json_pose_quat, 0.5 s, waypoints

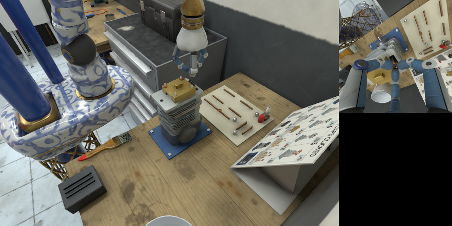R 325 -287 266, 1 0 -100, 50 -86 0, 11, tips 0 -14 132, 12 6 132, -11 6 132. Base. Camera -11 -678 622, 36 58 -73, 82 -57 -4
{"arm": {"position": [0.325, -0.287, 0.266], "rotation": [0.001, 0.966, 0.260, 0.003], "gripper": 0.011, "thumb": [0.000, -0.014, 0.132], "index": [0.012, 0.006, 0.132], "middle": [-0.011, 0.006, 0.132]}, "base": [0.000, 0.000, 0.000]}

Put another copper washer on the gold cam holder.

{"arm": {"position": [0.231, -0.332, 0.272], "rotation": [-0.002, 0.995, 0.101, 0.000], "gripper": 0.000, "thumb": [0.000, -0.011, 0.130], "index": [0.009, 0.003, 0.130], "middle": [-0.007, 0.004, 0.130]}}
